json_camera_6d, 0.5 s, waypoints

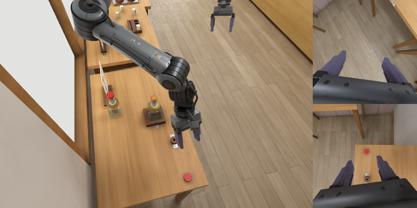R 120 136 687, 19 85 50, -91 35 -24, 61. L 375 -432 1069, 6 87 50, -86 -21 46, 94. Base. Camera 944, 1 -55 -83
{"right": {"position": [0.120, 0.136, 0.687], "rotation": [0.378, 0.404, -0.833, -0.906, 0.347, -0.242], "gripper": 0.061}, "left": {"position": [0.375, -0.432, 1.069], "rotation": [-0.501, 0.455, -0.736, -0.864, -0.207, 0.459], "gripper": 0.094}, "base": [0.000, 0.000, 0.000]}

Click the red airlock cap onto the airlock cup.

{"right": {"position": [0.148, 0.174, 0.647], "rotation": [0.377, 0.400, -0.836, -0.906, 0.346, -0.243], "gripper": 0.061}, "left": {"position": [0.375, -0.432, 1.070], "rotation": [-0.501, 0.455, -0.736, -0.864, -0.208, 0.459], "gripper": 0.094}, "base": [0.000, 0.000, 0.000]}
